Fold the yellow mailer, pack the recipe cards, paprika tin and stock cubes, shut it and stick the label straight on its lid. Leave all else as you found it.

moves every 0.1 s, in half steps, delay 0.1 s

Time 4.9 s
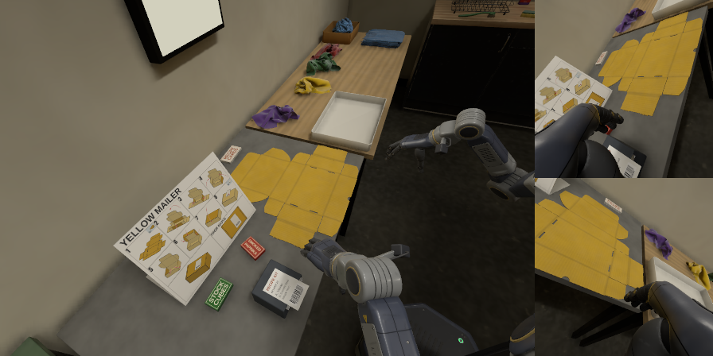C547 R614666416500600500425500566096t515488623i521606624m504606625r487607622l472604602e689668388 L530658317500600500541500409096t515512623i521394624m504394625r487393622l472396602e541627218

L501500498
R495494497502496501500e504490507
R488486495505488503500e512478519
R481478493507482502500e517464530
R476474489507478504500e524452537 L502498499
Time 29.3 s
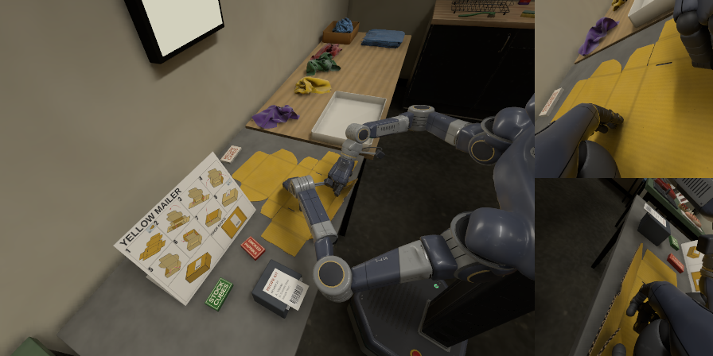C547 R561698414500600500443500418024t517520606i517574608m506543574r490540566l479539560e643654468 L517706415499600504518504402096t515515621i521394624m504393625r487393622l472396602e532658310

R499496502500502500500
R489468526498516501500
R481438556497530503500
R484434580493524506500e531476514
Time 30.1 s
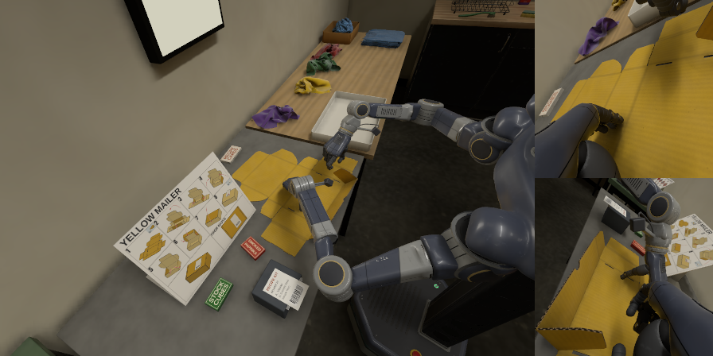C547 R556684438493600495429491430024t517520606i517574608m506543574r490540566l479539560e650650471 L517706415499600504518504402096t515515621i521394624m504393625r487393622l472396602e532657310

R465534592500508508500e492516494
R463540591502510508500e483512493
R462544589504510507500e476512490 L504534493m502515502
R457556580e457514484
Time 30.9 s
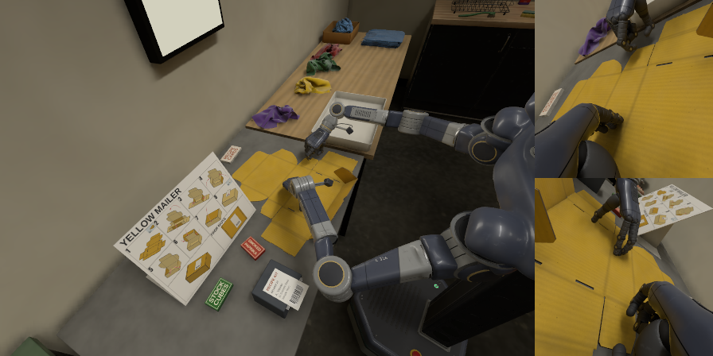C547 R540705472485599496424486437024t517520606i517574608m506543574r490540566l479539560e637657465 L517706415499600504518504402096t515515621i521394624m504393625r487393622l472396602e532657310

R491524498
R493510492
R490502488
R491496490
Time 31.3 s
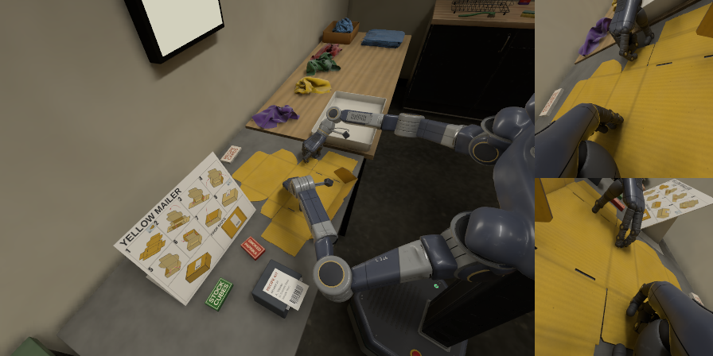C547 R538709472485599496424486437024t516520606i517574608m506543574r490540566l479539560e633659462 L517706415499600504518504402096t515515621i521394624m504393625r487393622l472396602e532657310

R492490488t500501500
R492476488
R489460484
R482448474t501504498
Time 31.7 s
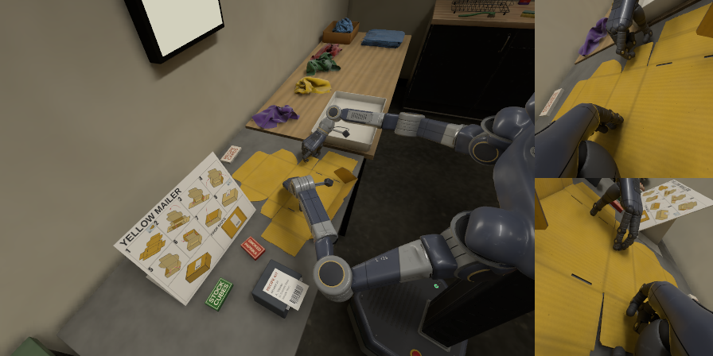C547 R537706471485599497424486437026t516518608i517574608m506543574r490540566l479539560e633658463 L517706415498600504518504402096t515516621i521394624m504394625r487393622l472396602e532658310

R474442462e489470503
R463446446t501505498e479472498
R455462434t501505498e470478492
R449486428t502505499
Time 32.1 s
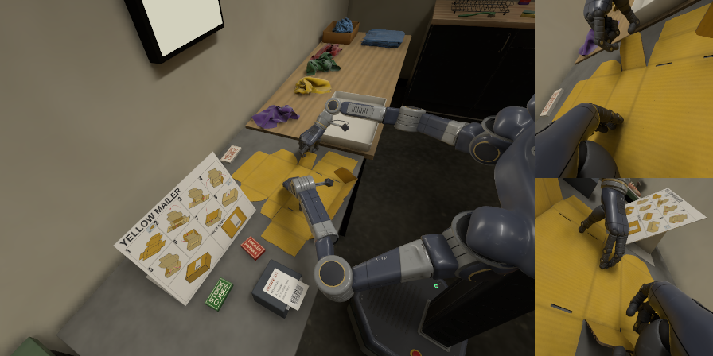C547 R532693464484599497424486437025t516519606i517574608m506543574r490540566l479539560e631652464 L518706415498600504518504402096t514515621i521394624m503394625r487393622l472396602e532657310

R447508428t502504499
R454528439500510500500t502501501
R461542455500522500500t501498501
R470546469498536501500t500497501
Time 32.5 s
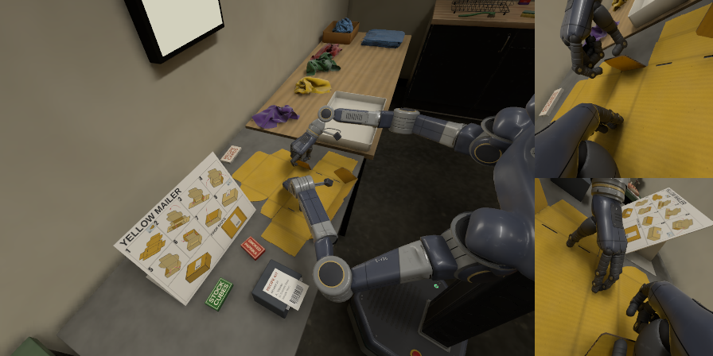C547 R522695451485599498421487441020t518524605i517574608m506543574r490540566l479539560e624651460 L517706415499600504518504402096t515515621i521394624m505394625r487393622l472396602e532657310

R475548480500546500500t499498501e511512503
R482550489501546502500t498498501e510506505
R488546493501538502500t498498501e509502503
R495528497499522502500t498498501
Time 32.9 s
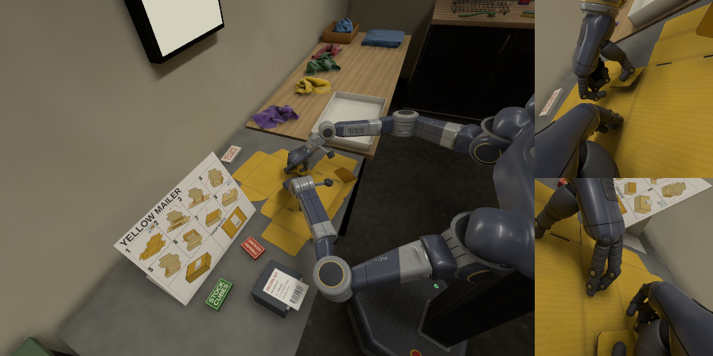C547 R517706447485599503405486471022t517521606i517574608m506543574r490540566l479539560e626654460 L517706415499600504518504402096t515515621i521394624m504394625r487393622l472396602e532657310

R498510499
hold
Rt500499501 Lm501514503
hold
R500502500
R499468496499488498500
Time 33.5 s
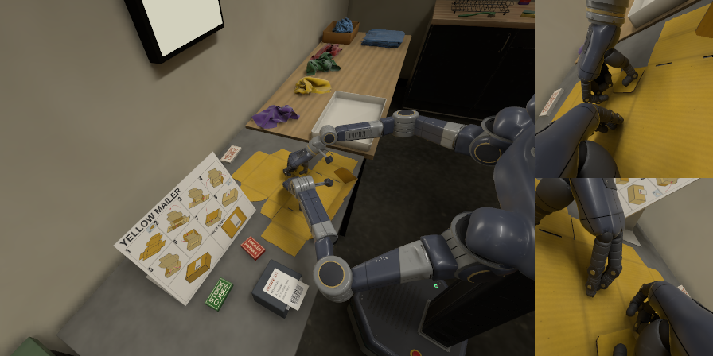C547 R517707447484599503404485474023t516520606i517574608m506543574r490540566l479539560e626654460 L518706415499600504518504402096t514515621i521394624m504394625r487393622l472396602e532657310

R500426494500476500500t501499501
R514412511500470500500
R533426534500468500500 Lt497492501m502513502
R550446550500470500500t500501500e527482521
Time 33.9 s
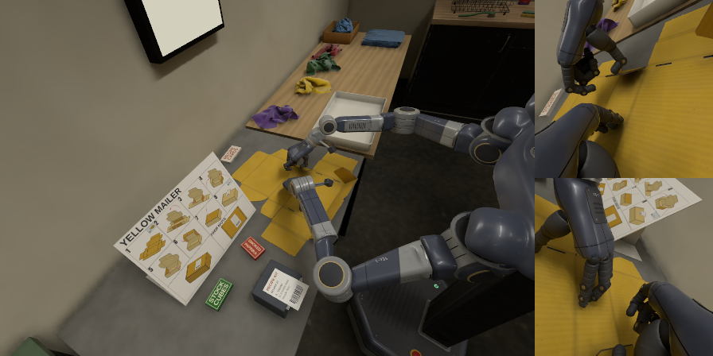C547 R519692448484599501410486458024t516520607i517574608m506543574r490540566l479539560e627650462 L517706415499600504518504402096t515515621i521394624m504394626r487393622l472396602e532658310

R565466549500474500500e539488526
R582488542499482498500e561504530
R594506534499486498500e578520529 Lm501513502
R597514531499490498500e585524525
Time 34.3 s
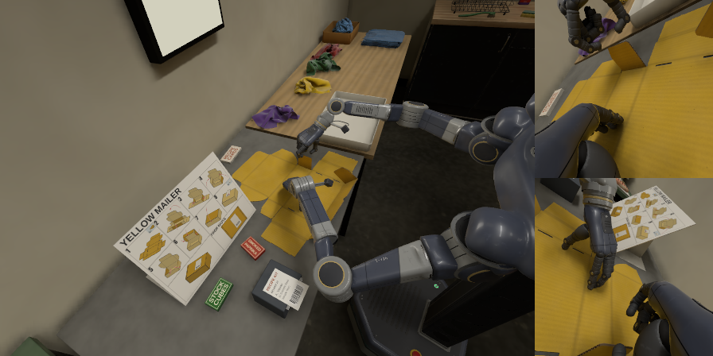C547 R532686457484599498418486444023t516520607i517574608m506543574r490540566l479539560e636649467 L517706414499600504518504402096t515515621i521394624m504394626r487393622l472396602e532657310

R597516529499490498500e585522518
R597518529499490498500e583526511
R597522529498492499500e581526505
R590534529e579528499
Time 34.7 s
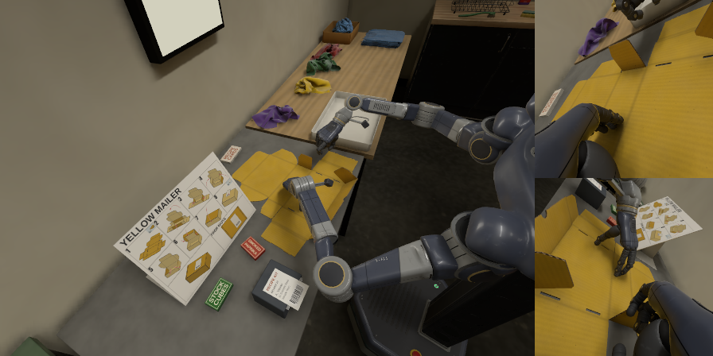C547 R554689463484599497423486438023t516521607i517574608m506543574r490540566l479539560e654654471 L518706414499600504518504402096t515515621i521394624m504394625r487393622l472396602e532658310

R584548529499498498500e573532493
R575556528e563534487
R564558527e554532484 Lt498492502
R541556519
